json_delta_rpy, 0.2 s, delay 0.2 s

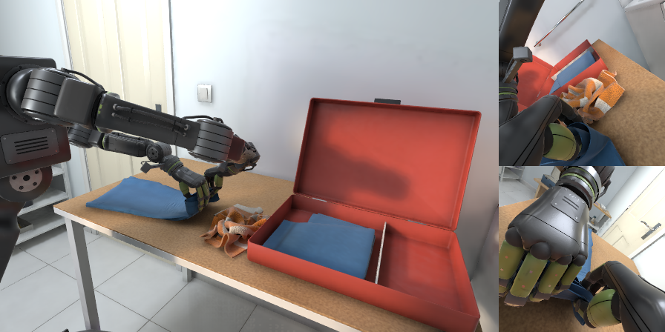R 490 -276 57, -2 18 -98, 9 98 17, 0, tips 17 46 121, 22 61 126, 3 59 125, -12 54 122, -27 56 109. L 386 -294 57, 3 -24 -97, -15 96 -24, 0, tips 14 -47 121, 21 -59 126, 4 -57 125, -13 -52 122, -27 -53 109. Base. Camera -293 -843 501, 84 44 -33, 48 -88 4

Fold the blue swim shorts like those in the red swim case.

{"right": {"position": {"x": -1.0, "y": 4.0, "z": 17.7}, "rotation": {"roll": 0.1, "pitch": 0.1, "yaw": 0.8}}, "left": {"position": {"x": -0.6, "y": 4.3, "z": 17.6}, "rotation": {"roll": 0.0, "pitch": 0.1, "yaw": 0.3}}}
